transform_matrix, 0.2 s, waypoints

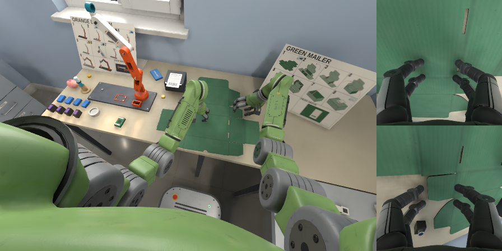R 638 -159 30, 6 36 -93, -12 93 36, 60, tips 18 -37 146, 18 38 147, -18 38 147, -18 -38 147. L 546 74 20, 18 -2 -98, 0 100 -3, 61, tips 18 39 146, 18 -38 146, -18 -38 147, -18 38 147. Base. Camera 96 15 708, 48 12 -87, 24 -97 0
right matrix: -0.991 -0.116 0.064 0.638 -0.084 0.927 0.365 -0.159 -0.102 0.356 -0.929 0.030; gripper: 0.060; thumb: 0.018 -0.037 0.146; index: 0.018 0.038 0.147; middle: -0.018 0.038 0.147; ring: -0.018 -0.038 0.147
left matrix: -0.984 -0.005 0.177 0.546 -0.009 1.000 -0.024 0.074 -0.177 -0.025 -0.984 0.020; gripper: 0.061; thumb: 0.018 0.039 0.146; index: 0.018 -0.038 0.146; middle: -0.018 -0.038 0.147; ring: -0.018 0.038 0.147
base: 0.000 0.000 0.000

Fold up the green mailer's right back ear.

right matrix: -0.991 -0.115 0.066 0.639 -0.084 0.929 0.360 -0.157 -0.103 0.352 -0.930 0.027; thumb: 0.018 -0.038 0.147
left matrix: -0.984 -0.006 0.176 0.544 -0.006 1.000 0.002 0.075 -0.176 0.001 -0.984 0.010; gripper: 0.062; index: 0.018 -0.039 0.148
